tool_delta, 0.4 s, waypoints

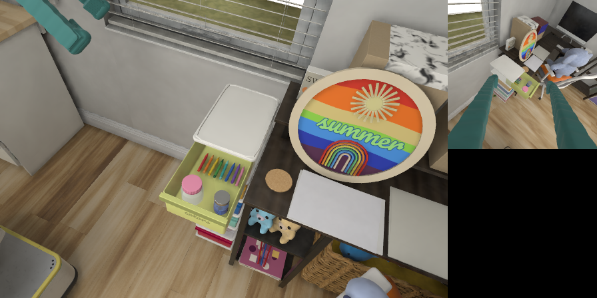R -250 305 554, 68 73 -6, 14 -20 -97, 190. Camera 774, 5 78 62, 100 -7 0

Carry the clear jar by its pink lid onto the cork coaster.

R489507542496499507460
